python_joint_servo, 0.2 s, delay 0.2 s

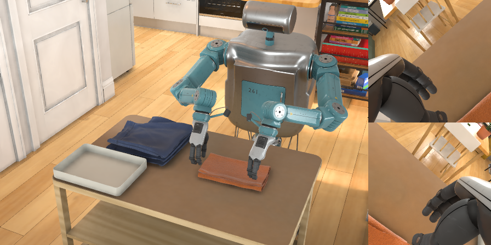R joints 84 11 -53 70 38 -88 45, 677 -78 898, -9 5 -99, 100 -1 -9, 32, tips 15 24 124, 21 70 125, 4 70 125. L joints 86 21 -58 74 46 -84 44, 678 127 897, -9 -5 -99, -100 1 9, 32, tips 15 -23 125, 21 -70 125, 4 -71 126. Torso joints 197. Base. Camera 2034 478 1829, -80 -37 -47, -42 91 0
right.servo_j([1.462, 0.197, -0.928, 1.230, 0.657, -1.528, 0.779])
right.gripper.move(0.032)
right.move_thumb(0.015, 0.024, 0.124)
right.move_index(0.021, 0.070, 0.125)
right.move_middle(0.004, 0.070, 0.125)
left.servo_j([1.493, 0.359, -1.009, 1.299, 0.800, -1.460, 0.759])
left.gripper.move(0.032)
left.move_thumb(0.015, -0.023, 0.125)
left.move_index(0.021, -0.070, 0.125)
left.move_middle(0.004, -0.071, 0.126)
torso.move(0.197)
base.move(0.000, 0.000, 0.000)

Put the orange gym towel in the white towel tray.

right.servo_j([1.456, 0.217, -0.965, 1.279, 0.672, -1.535, 0.811])
right.gripper.move(0.046)
right.move_thumb(0.015, 0.017, 0.124)
right.move_index(0.021, 0.077, 0.125)
right.move_middle(0.004, 0.077, 0.125)
left.servo_j([1.486, 0.388, -1.041, 1.365, 0.807, -1.474, 0.801])
left.gripper.move(0.046)
left.move_thumb(0.015, -0.016, 0.125)
left.move_index(0.021, -0.077, 0.125)
left.move_middle(0.004, -0.078, 0.126)
torso.move(0.196)
